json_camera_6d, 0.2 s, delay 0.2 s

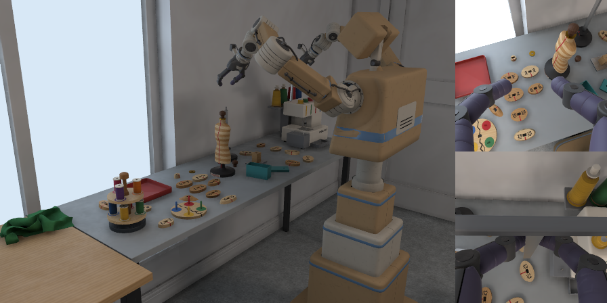R 352 -421 2272, -53 54 65, 66 -22 72, 6, tips 0 -11 144, 0 12 146. L -3 -277 1707, -39 50 77, 83 -16 53, 39, tips 0 28 146, 0 -27 146. Base. Camera 721, 0 -95 -30
{"right": {"position": [0.352, -0.421, 2.272], "rotation": [-0.534, -0.813, 0.233, 0.655, -0.224, 0.722], "gripper": 0.006, "thumb": [0.000, -0.011, 0.144], "index": [0.000, 0.012, 0.146]}, "left": {"position": [-0.003, -0.277, 1.707], "rotation": [-0.393, -0.849, 0.353, 0.830, -0.163, 0.533], "gripper": 0.039, "thumb": [0.000, 0.028, 0.146], "index": [0.000, -0.027, 0.146]}, "base": [0.000, 0.000, 0.000]}

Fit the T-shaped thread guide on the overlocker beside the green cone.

{"right": {"position": [0.352, -0.422, 2.272], "rotation": [-0.534, -0.813, 0.231, 0.654, -0.224, 0.722], "gripper": 0.000, "thumb": [0.000, 0.026, 0.116], "index": [0.000, -0.042, 0.092]}, "left": {"position": [-0.003, -0.277, 1.708], "rotation": [-0.393, -0.849, 0.353, 0.830, -0.163, 0.533], "gripper": 0.039, "thumb": [0.000, 0.028, 0.146], "index": [0.000, -0.027, 0.146]}, "base": [0.044, -0.104, -0.001]}
